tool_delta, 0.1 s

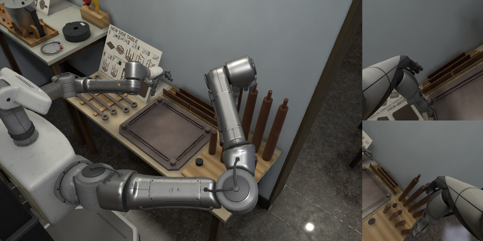R 202 766 809, 0 100 0, 43 0 90, 104, tips 9 -10 133, 25 112 135, 7 113 135, -11 113 131. L -98 1026 1164, 13 98 15, -64 20 -74, 104, tips 9 10 133, 25 -112 135, 6 -113 135, -11 -113 131. Base. Camera 1218, 0 74 67, 100 0 0

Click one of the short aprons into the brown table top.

R501500500 L500496505500500500492t501494501i500506501m500506500r500506500
